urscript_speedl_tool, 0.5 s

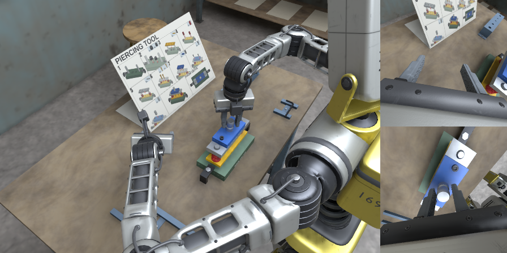R 129 724 689, 0 100 0, 99 0 11, 33. L -99 720 635, 3 57 82, 100 0 -4, 76. Base. Camera 879, 0 73 68, 100 0 0

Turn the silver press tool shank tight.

speedl(in_tool([0.000, 0.000, -0.001, -0.01, 0.00, -2.24]), a=5) # right
rq_move(179) # right
speedl(in_tool([0.000, 0.000, 0.000, 0.00, 0.00, 0.00]), a=5) # left
rq_move(79) # left
set_base([0.000, 0.000, 0.000])
